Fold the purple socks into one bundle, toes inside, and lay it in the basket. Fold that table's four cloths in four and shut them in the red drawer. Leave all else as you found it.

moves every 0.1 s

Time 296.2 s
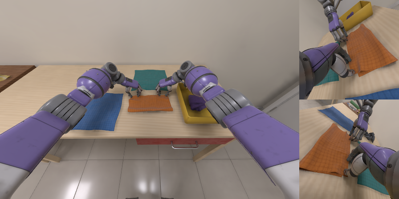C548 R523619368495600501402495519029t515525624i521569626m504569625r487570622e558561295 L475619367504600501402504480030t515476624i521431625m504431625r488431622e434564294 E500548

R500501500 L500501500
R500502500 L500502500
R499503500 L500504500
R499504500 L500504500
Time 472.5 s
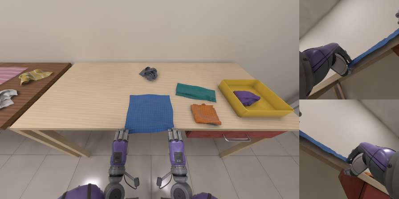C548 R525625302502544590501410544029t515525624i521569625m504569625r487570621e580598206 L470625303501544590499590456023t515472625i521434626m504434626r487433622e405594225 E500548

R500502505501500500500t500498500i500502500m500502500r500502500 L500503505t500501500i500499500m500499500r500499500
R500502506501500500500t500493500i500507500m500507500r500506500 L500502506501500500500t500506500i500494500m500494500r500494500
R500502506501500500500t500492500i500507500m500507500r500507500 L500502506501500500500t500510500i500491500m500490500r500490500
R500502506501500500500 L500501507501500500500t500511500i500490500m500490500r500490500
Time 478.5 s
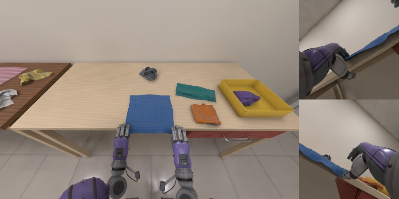C548 R528616299502542591501409542050t515514624i521579625m504579625r487580621e584595202 L470628309501542591499591458050t515486625i521421625m504421625r487421622e408596228 E500548

R497515501 L499498499m501504500
R496518502 L500497499m501503500
R497517506 L500497500i500503500m500501501
R498513511 L500497500m500499501
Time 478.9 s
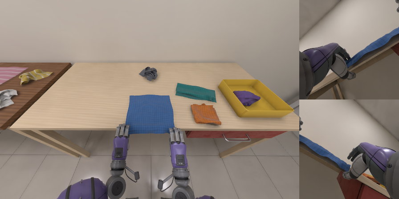C548 R526623301502542591501409542050t515514624i521579625m504579625r487580621e581597204 L470627308502543590499590457046t515486625i521425625m504424625r487421622e407595228 E500548

R499509514 Li500499501m500497501
R500505516 L500499500i500496501m500497500
R500502514 Li500496500
R500500511t500502500i500498500m500498500r500498500 Lt500498500i500499500m500501500r500502500
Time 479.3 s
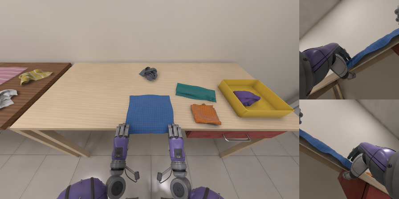C548 R526625307502542591501409542050t515514624i521579625m504579625r487580621e579599209 L470626308502543590499590457049t515486625i521422626m504421626r487421622e407595228 E500548

Rt500506500m500499500 L500499499m500502500
R500498501t500503500i500498500m500498500 L501498499t500497500i500503500m500503500r500503500
Rt500502500r500497500 L501497499t500496500r500503500
R500498499t500505500i500496500m500497500r500495500 L501498499t501492499i500504499m500502499r500505500
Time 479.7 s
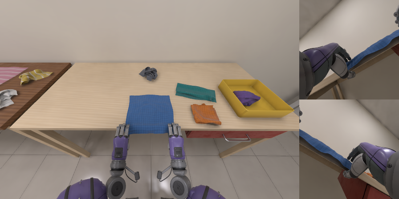C548 R526625307502542591501409542043t515518624i521577625m504577625r487577621e579599209 L470625308502543590499590457043t515482625i521425625m504424626r487424622e407595228 E500548

R500498498t500503500i500496500m500495500 L500498499t500496500i500503500m500504500
R500497498t500503500i500498500m500499500r500495500 L500498499t500498500m500502500r500504500
R500497499i500498500m500498500r500498500 L500497498
R500498499t500504500i500495500m500495500r500496500 Lt500496500i500505500m500505500r500504500
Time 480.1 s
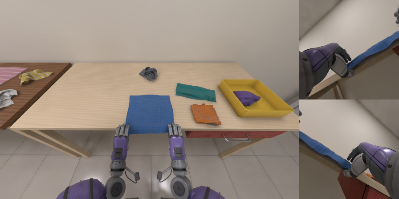C548 R526624307502542591501409542036t515522624i521573625m504573625r487571621e579599209 L470624307502543590499590457037t515478624i521427626m504427625r487429622e406594227 E500548

R500498499m500495500 L500498499
R500498499t500504500i500495500m500495500r500495500 L500498499t500495500i500506500m500505500r500504500
R500498499t500504500i500496500m500496500 L500498499t500499500i500501500m500501500r500504500
R500498498t500504499m500499499r500495500 L500498499t500495499i500503499m500502499r500506500
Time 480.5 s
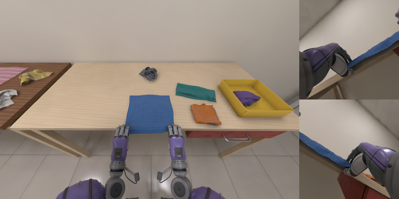C548 R526623306502542591501409542025t515527624i521566625m504567625r487566621e580599208 L470623307502543590499590457027t515474624i521433625m504432625r487434622e406594227 E500548

R500498498t500501500i500498500m500498500r500498500 L500497499t500498500i500503500m500503500r500502500
R500497499t500504500i500495500m500496500r500496500 L500497499t500496500i500504500m500505500r500503500
R500497499 L500498499t500497500i500504500r500502500
R500498499t500504500i500495500m500495500r500495500 L500498499t500496500i500505500m500505500r500504500
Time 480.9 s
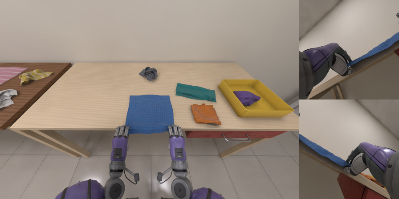C548 R526622306502542591501409542017t515531624i521561625m504563625r487562622e580598208 L470622307502543590499590457017t515470624i521438625m504437625r487438622e405594227 E500548

R500498499t500504500m500495500 L500498499t500496500i500504500m500505500
R500498499t500504500i500495500m500495500r500496500 L500498499t500496500i500504500m500505500r500505500
R500498499t500504500m500496500r500497500 L500497499t500496500i500504500m500504500
R500498499t500502500i500499500m500499500 L500497499t499498500i500501500m499500500
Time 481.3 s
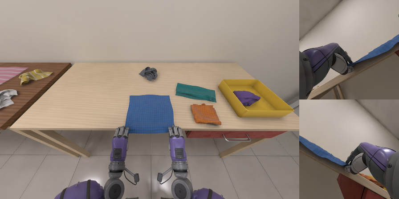C548 R526621305502542591501409542007t515535624i521557626m504557625r487557622e580598207 L470621306502543590499590457007t516465624i521443625m504442625r487443622e405594226 E500548

Rt500504499i500497499m500499500r500494500 Lt500496499i500502499m500501499r500505500
R500499500t500501500i500499500m500499500r501500500 Lt500499500i500501500m500501500r501500500
Rt500502500i500498500r500497500 Lt500498500i500501500m500501500r500503500
Rt500506498i500496499m500498499r500497500 Lt500495498i500503499m500502499r500502500
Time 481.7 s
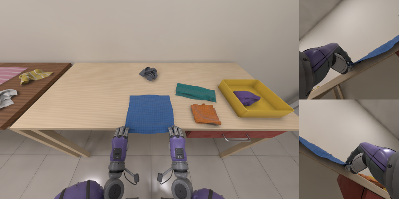C548 R526620305502542591501409542003t515538624i521555625m504557625r488554622e581598207 L470621306502543590499590457004t515463624i521444625m504443625r488446622e405593226 E500548

Rt500507498i500495498m500497499r500495500 Lt500499500i500500501m500501500r500498500
Rt500505499 Lt500498500i500501500r500502500
Rt500503499i500497499m500499500 Lt500495499i500503499m500501500
Ri500498499 Lt500494498i500504498m500502499r500504500
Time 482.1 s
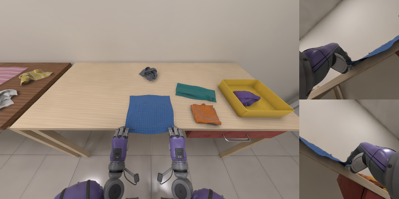C548 R526620305502542591501409542000t516539624i521554625m504555625r488550622e581598207 L470621306502543590499590457000t515460623i521444625m504444625r487448622e405593226 E500548

Rt500501500i500498500 Lt500497499i500503499
Lt500499500i499502499m500501500
Rt499500500i499499500
Rr500499500 Lt499500500
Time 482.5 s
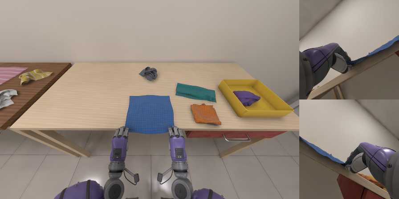C548 R526620305502542591501409542001t515539624i521554625m504555625r488550622e581598207 L470621306502543590499590457000t515460624i521445625m504445625r488449622e405593226 E500548

Lt500501500i500501500m500499500
Ri500499500
hold
Rt500499500
R500499500 L500499500499500500500
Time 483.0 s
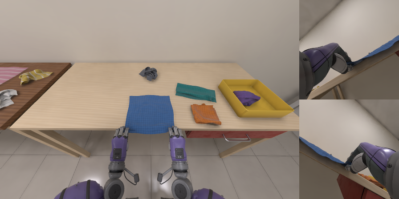C548 R526620305502542591501409542001t515538624i521553625m504555625r488549622e581598207 L470621306502543590499590457001t515461624i521445625m504444625r488449622e405593226 E500548

R500495501498500500500 L500495500498500500500
R500491502496499500500 L500489501497500500500
R500486503494499500500 L500484503495499500500
R500483504493500500500 L501481505493499500500
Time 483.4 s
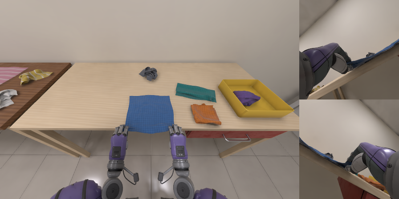C548 R526617306501547588501412547001t515537624i521553625m504555625r488549622e582597206 L470617307501547588499588453001t515461624i521445625m504444625r488449622e403592226 E500548

R500481506493500500500 L501481506493500500500
R500482507492500500500 L500482507493500500500
R500482510492500500500 L500482511492500500500
R500483512492500500500 L500482513492500500500e495496512
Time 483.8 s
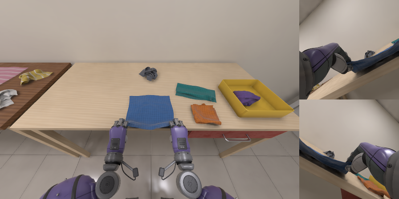C548 R526610309501557582501418557001t515537624i521553625m504555625r488549622e581597204 L471610310501557582499582443001t515461624i521445625m504444625r488449622e401590227 E500548

R500483515492500500500 L500483515492500500500
R500485515492500500500 L500486515492500500500
R500488513494500500500 L500489512494500500500
R500492509496500500500 L500492509496500500500
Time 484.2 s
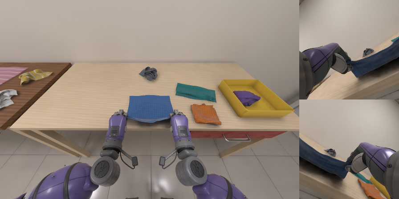C548 R526604315501565576501424565001t515537624i521553625m504555625r488549622e580599210 L471604315501566575499575434001t515461624i521445625m504444625r488449622e400589233 E500548

hold
R500499501
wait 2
L500500500
R500499502499500500500 L500499502499500500500
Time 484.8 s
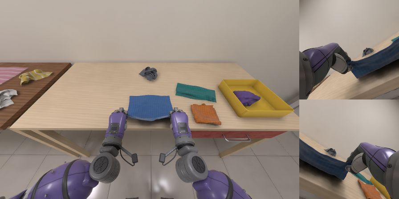C548 R526603316501567574501426567001t515537624i521553625m504555625r488549622e580599211 L471603317501567574499574433001t515461624i521445625m504444625r488449622e400589234 E500548

R501496506497500500500 L500496506497500500500
R501493512494500500500 L500493512494500500500
R501490518490500500500 L499490518490500499500
R501490522488500499500 L499490522488500499500
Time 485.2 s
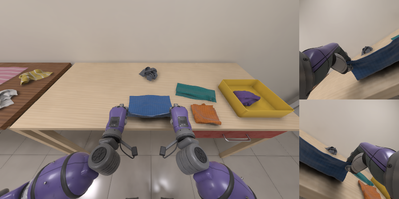C548 R527601319501571570501430571001t515537624i521553625m504555625r488549622e580600219 L471601320501572570499570428001t515461624i521445625m504444625r488449622e401589239 E500548

R501490523487500499500 L500490523487501500500
R501492523487500500500 L500492524487501500500e504492532
R500496523487500500500 L500496523487500500500
R500498523487500500500 L500498523487500500500
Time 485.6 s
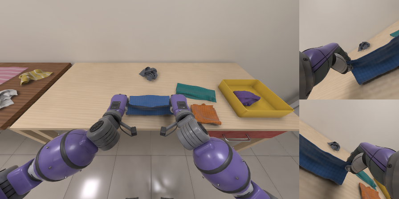C548 R527598330501585553501447585001t515537624i521553625m504555625r488549622e578600237 L471598331501585553499553415001t515461624i521445625m504444625r488449622e403587251 E500548

R500500523487500500500 L500500523487500500500
R500501523487500500500 L499501523487500500500
R500502523487500500500e493490534 L500503522487500500500
R500503523487500500500 L500504522487500500500
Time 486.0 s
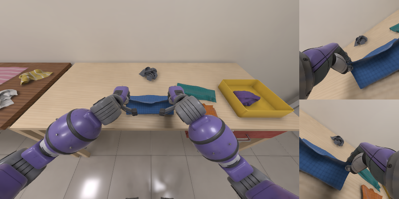C548 R527599339501593535501464593001t515537624i521553625m504555625r488549622e574597252 L471599340501594535499535406001t515461624i521445625m504444625r488449622e407584262 E500548

R500504522488500501500 L501505522488500500500
R500505521488500501500 L500505522488500500500
R500507521487500500500 L500506521487500500500e510490522
R500509521487500500500 L500509520487500500500
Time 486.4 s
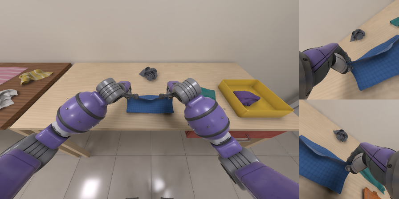C548 R527601347500598519501481598001t515537624i521553625m504555625r488549622e570593264 L471601348500598519498519402001t515461624i521445625m504444625r488449622e413581272 E500548

R500511520488500500500 L500512520488500500500
R500513519488500500500 L500514520488500499500
R500516518487500500500 L500515519487500500500
R501517517488500500500 L500516516488500500500
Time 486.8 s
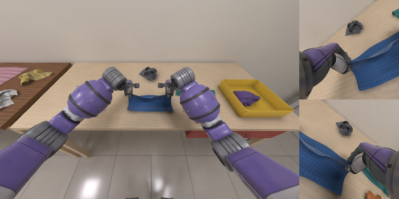C548 R528608355500600497501503600001t515537624i521553625m504555625r488549622e564587274 L471607356500600497498497400001t515461624i521445625m504444625r488449622e420577280 E500548

R500518515489500500500 L500518514488500500500
R500518513489500500500 L500519513489500500500
R500515509491500500500 L500516509492500500500
R500511506494500500500 L500511506495500500500
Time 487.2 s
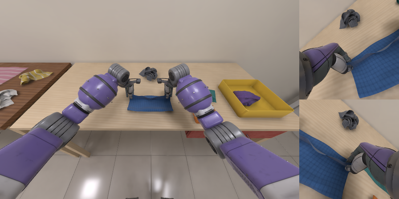C548 R528615360500598481501519598001t515537624i521553625m504555625r488549622e559582280 L471615361500598481498481402001t515461624i521445625m504444625r488449622e427575285 E500548

R500506502 L500506502497500500500
hold
hold
hold
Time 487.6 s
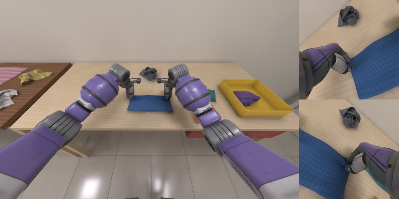C548 R528616361500598479501521598001t515537624i521553625m504555625r488549622e559582281 L471616361500598478498478402001t515461624i521445625m504444625r488449622e428574286 E500548

R500499502502500500500i500501500 L500500502503500500500
R500499503504501500500t500499500i500502500m500501500r500503500 L500499504505500501500t500501500i500499500m500499500r500497500
R500499503504501500500t500495500i500507500m500506500r500507500 L500500504505500501500t500506501i500494501m500495501r500493500
R500500504504500500500t500497500i500505500m500504500r500510500 L500500504504500500500t500504501i500496501m500497501r500493500
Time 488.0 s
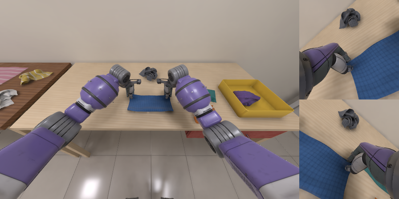C548 R528616362499599483502517599005t515536624i521555625m504557625r488552621e559582281 L471616363499599484498484401005t515463624i521444625m504442625r488446622e428575286 E500548

R500500504503500500500t500493500i500509500m500508500r500508499 L500500504503500500500t500509500i500492500m500493500r500493499
R500500504503500500500t500497500i500504500m500503500r500507500 L500500504503500500500t500502500i500498500m500499500r500495500
R500500504503500500500t500493500i500508500m500507500r500510500 L500500504503500500500t500506500i500494500m500494500r500491500
R500500504503500500500t500497500i500503500m500503500r500506501 L500501503502500500500t500502500i500498500m500498500r500495500
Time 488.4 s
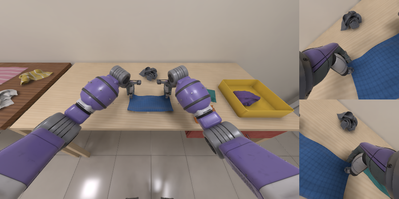C548 R528616364500599488502512599018t515530624i521564625m504563625r488563621e559583280 L471616365500599488498488401016t515469624i521437626m504438626r488438622e427575285 E500548

R500500504503500500500t500493500i500507500m500507500r500508500 L500500504502500500500t500507500i500493500m500493500r500492500
R501500504502500500500t500497500i500502500m500503500r500503500 L500500504503500500500t500501500i500499500m500499500r500499500
R501500504502500500500t500493500i500507500m500507500r500507500 L500499504503500500500t500506500i500494500m500494500r500495500
R500498504503500500500t500497500i500503500m500503500r500503500 L500499503503500500500t500502500i500499500m500498500r500499500
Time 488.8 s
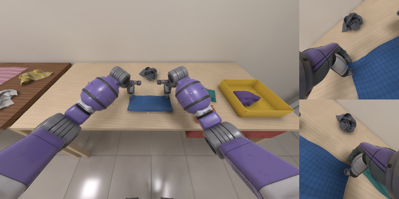C548 R528616366500600491502509600031t515524624i521570625m504570625r488571621e559583280 L471616367500600492498492400026t515474624i521433626m504432625r488432621e427576285 E500548

R500494503503500500500t500493500i500507500m500506500r500506500 L500495503503500500500t500507500i500493500m500493500r500493500
R500489502503500500500 L500490502503500500500t500507500i500493500m500493500r500493500
R500483500504500500500 L500482501504500500500
R500478499506500500500 L500477500506500500500
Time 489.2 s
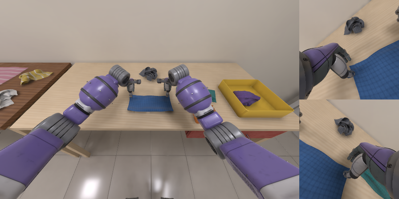C548 R528613367500600495502505600043t514518624i521576625m504575625r488576622e560583280 L471613368500600496498496400040t515481624i521425626m504425626r487425622e426575285 E500548

R500474499507500500500 L500473499507500500500e489495500
R500472499507500500500 L500472498507500500500
R500474499506500500500 L500474499506500500500
R500480499504500500500e506496501 L500481499504500500500
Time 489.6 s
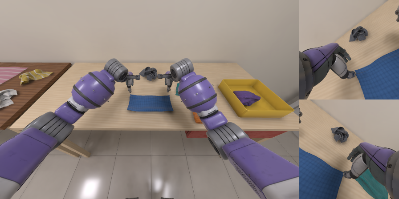C548 R528601367500600506502494600044t514517624i521576625m504576625r488576622e562583279 L471601368500600506498506400044t515482624i521424626m504423626r487423621e422573285 E500548

R500489499502500500500 L500489499502500500500
hold
hold
hold
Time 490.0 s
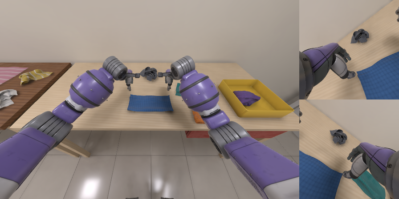C548 R528597366500600509502491600044t514517624i521576625m504576625r488577622e563582280 L471597367500600509499509400044t515482624i521424626m504423626r487423621e422573285 E500548

R503499498501500500500 L501500499500503500500t500501500i500499500m500499500r500499500
R506498494502500500500 L503500498500507500500t500502500i500498500m500498500r500498500
R510497491503500500500 L504500496500511500500t500503500i500498500r500497500
R513497488503500500500 L504501495499514500500i500498500r500498500
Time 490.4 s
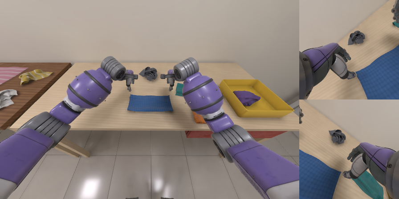C548 R531596364500599512502488599044t514517624i521576625m504576625r488577622e566584277 L472597366501600509486509401048t515484624i521422626m504422626r487421621e420573284 E500548

R514496487503500500500 L505501495499516500500t500503500i500497500m500498500r500498500
R513497488503500500500 L506500495499516500500i500498500
R513497488503500500500 L506500495499516500500t500503500i500497500m500497500r500497500
R513497488503500500500 L506501495499515500500
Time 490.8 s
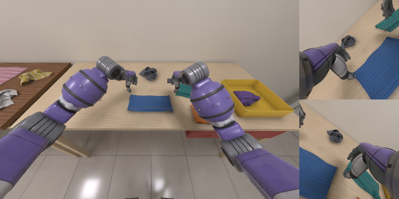C548 R536595359500599516502484599044t514517624i521576625m504576625r488577622e572586272 L475598364502600507466508406052t514487624i521419626m504420626r487419621e417571283 E500548

R513497489503500500500 L507501495499515500500t501503500i500497500m500497500r500496500
R512497489504500500500 L508501495499516500500r500498500
R512497489504500499500 L507502495499516500500t500503500i500497500m500497500r500497500
R512498488503500500500 L507502495499516500500
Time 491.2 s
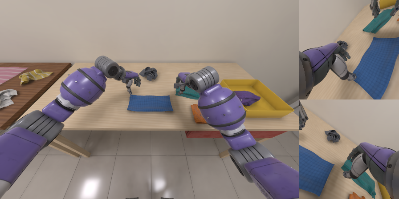C548 R542593354501597523501477597044t514517624i521576625m504576625r488577622e577588266 L478598362503600505443506418060t515490624i521416626m504416626r487415621e417570284 E500548

R512498489503500500500 L508501495499515500500t500504500i500497500m500496500r500497500
R512499489503500500500 L508501495499515500500t500502500m500498500
R511499489503500500500 L509502494499516500500t500504500i500497500m500496500r500497500
R510499490503500500500 L509503494500516500500i500497500r500497500
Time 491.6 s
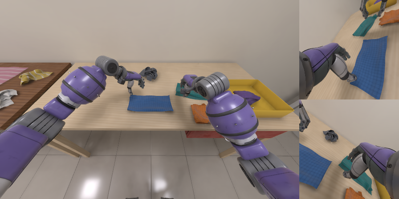C548 R546592349501596527501473596044t514517624i521576625m504576625r488577622e582590259 L482599359504600503425505434067t515494624i521413626m504412626r487412622e417569285 E500548

R511499491504500500500 L510503494500516501500t500504500i500496500m500496500r500496500
R511499490503500500500 L512504494499516501500
R510499491503500500500 L513504494499515501500t500503500i500497500m500497500r500497500
R510499492503500500500 L513506494500515501500t500503500i500497500m500497500r500497500
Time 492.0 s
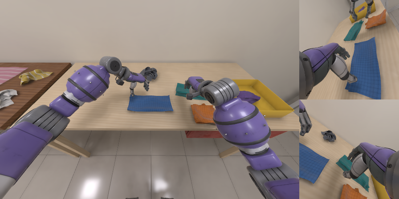C548 R551592345501595532501468595044t514517624i521576625m504576625r488577622e586590253 L487601356503600502412504453074t515498624i521408626m504408626r487408622e421568287 E500548

R510499491504500500500 L513507493500516500500t500504500i500497500m500497500r500497500
R510500491504500500500 L512508494499516500500i500497500m500497500r500497500
R509500490503500500500 L512509495499516501500t500503500i500497500m500497500r500497500
R509500490503500500500 L511510495500515501500t500503500i500497500m500497500r500497500
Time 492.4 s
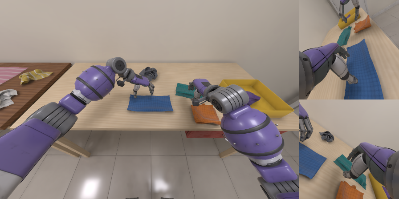C548 R555591341501593537501463593044t514517624i521576625m504576625r488577622e590591246 L492604354503600500403503476082t515502624i521404626m504405626r487404622e426568290 E500548

R509500489503500500500 L509511496500515501500t500503500i500497500m500497500r500497500
R508500488503500500500e511497481 L508513497500515501500t500503500i500497500m500497500r500497500
R509500486504500500500 L507518498500513501500
R509500485504500500500 L505523498500510501500
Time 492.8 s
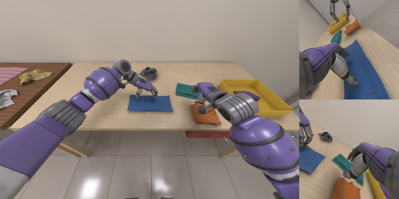C548 R559592336501591542501458591044t514517624i521576625m504576625r488577622e594590237 L495611352501600500400501496089t515505624i521401626m504401626r487401622e432568292 E500548

R507500486 L503524499500507500500
R504500489502500500500 L501520500500504500500
R502501494 L501512500
hold
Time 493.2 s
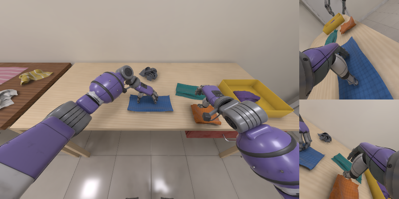C548 R560591332501590544501456590044t514517624i521576625m504576625r488577622e596589230 L496618352502600500400502501089t515506624i521401626m504401626r487401622e436569292 E500548

hold
R500500500
hold
L500501500
L500502500
L500503500
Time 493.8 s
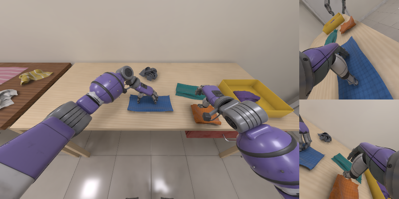C548 R560591332501590544501456590044t514517624i521576625m504576625r488577622e596589230 L496619352501600500400501501089t515506624i521401626m504401626r487401622e437569292 E500548

L500503500
L500503500
L500503500
Lm500499500
L500503500
hold
Lm501499500
hold
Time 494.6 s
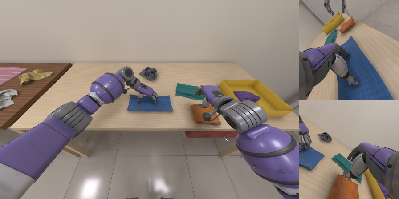C548 R560591332501590544501456590044t514517624i521576625m504576625r488577622e596589230 L496620352501600500400501501090t515506624i521401626m504401625r487401622e437570292 E500548

hold
L499503499m500498500
L497503499500497500500
L495503499500493500500
L493503498499490500500t501500500
